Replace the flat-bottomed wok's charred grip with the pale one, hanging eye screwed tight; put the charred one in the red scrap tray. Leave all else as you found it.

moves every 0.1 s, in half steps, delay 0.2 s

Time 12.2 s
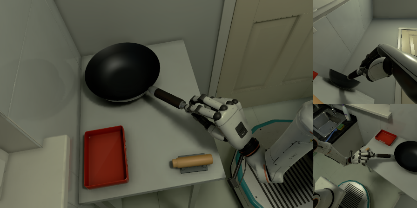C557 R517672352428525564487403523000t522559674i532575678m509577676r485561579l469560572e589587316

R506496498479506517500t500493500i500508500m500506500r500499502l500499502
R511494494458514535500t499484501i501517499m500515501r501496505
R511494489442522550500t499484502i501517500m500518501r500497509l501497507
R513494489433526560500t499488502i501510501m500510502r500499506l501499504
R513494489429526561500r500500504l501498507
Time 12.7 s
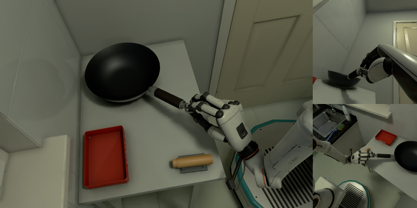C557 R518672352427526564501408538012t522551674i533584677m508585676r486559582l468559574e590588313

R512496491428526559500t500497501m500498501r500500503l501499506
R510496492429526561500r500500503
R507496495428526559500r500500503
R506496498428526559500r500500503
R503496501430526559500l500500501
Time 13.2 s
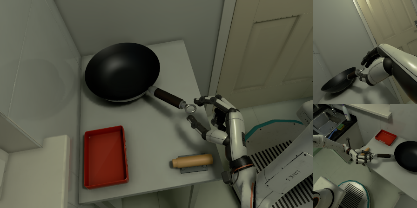C557 R520671349427525564555465576035t521538677i534594678m509595678r486557590l470556583e596583311

R499498503430524557500r500500502
R498498505430524557500
R497500510430524559500
R493502511430522559500t500504500i500496500m500497500
R492502512430522557500t500506500i500494500m500495500
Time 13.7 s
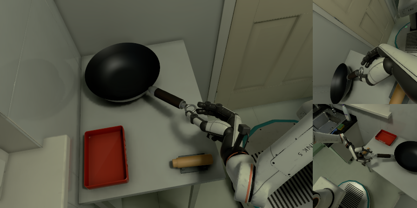C557 R520671349428524565567551554035t521538677i534594678m509595678r486557594l469556585e607570322

R490502514430522557500i500494500m500494500
R490502514437518549500t500505500i500494500m500494500
R493502511449514541500t500505500i500494500m500494500
R500502506472506521500t500505500i500493500m500494500
R503500503489500506500t500505500i500493500m500494500
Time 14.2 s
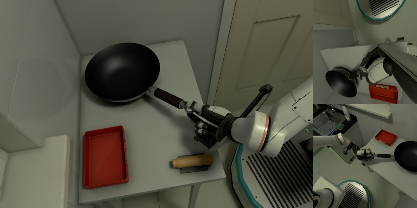C557 R517672352429525566527596493022t521544677i534587679m509588678r486557594l469556585e624559337

Rt500505500i500493500m500494500
Rt500505500i500493500m500494500
Rt500505499i500494499m500494499
R501500502505498496500t500505500i500498499m500495500
R501498502521492483500t500505500m500499500
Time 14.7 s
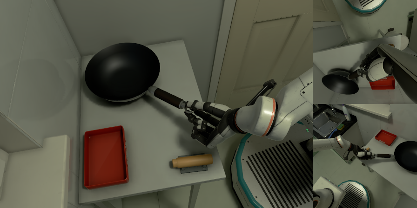C557 R517672353428526564517596480005t521552677i534578679m509579678r486557594l469556585e629557339

R501498502542484465500t500499500i499497499m500499499
R501498502558480450500t501511495i497488496m500493496r500500498l501500498
R501500502566478443500t503524490i496482493m499487493r500500496l501500496
R499498503569476440500t504533485i495478491m499484491r500500496
R501498502571476439500r500500496l501501496
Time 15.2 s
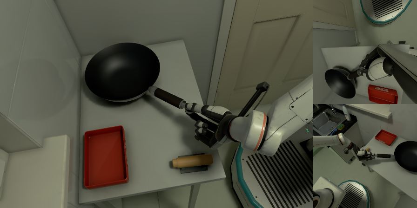C557 R517672353428526564541591509000t521557676i534577679m509574677r486557594l470556584e620560334

R501500502574476440500r500500496l501501496
R500500500574474442500r500500496
R498498501572474443500r500501496l500501497
R498498501572474443500r500501496l500501497
R498498501572472443500
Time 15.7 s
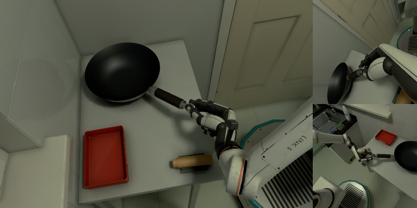C557 R517672353428528564570530565000t522559675i537574678m511572676r486557587l470557578e602573321

R498500501572472443500r499501496l500501497
R498500501572472441500
R499500498570472441500
R500500500570472441500t504531486r500502499l500501499
R500502500568472442500
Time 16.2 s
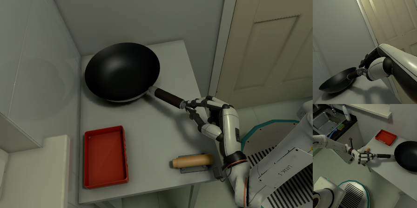C557 R517672353429527565544446571000t522559675i537574678m511573676r486558581l469559573e592585313

R500502500559474448500
R500502500550478457500i492480491r499502499
R501502502529486476500
hold
R501502502499498498500
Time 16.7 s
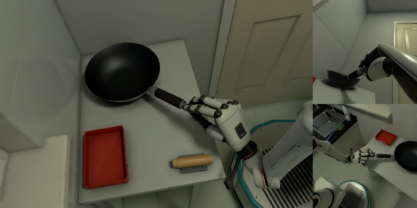C557 R516672352428526565492405529000t522560675i537574678m511573676r486560580l469560573e589587315

hold
hold
R501500502499498496500t504523491i494485494m497489495
R501500502500498496500t501508497i498495498m499496498
Rt500499500i500501500m500501500
Rt500499500m501501500
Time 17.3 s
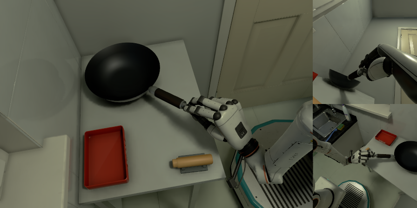C557 R516672352428525564487404524000t522559675i536574678m511573676r485561579l469560572e589587316

Rt500498500i500501500m500502500
R501500502496500501500t500498500i500502500m500502500
R506500498479508519500t500494500i501509500m500507500r500499502l500499502
R511498494457516538500t500485501i501515500m501515500r500500505l500500504
R514496491440520551500t499481501i498517499m498520500r500498505l501498505
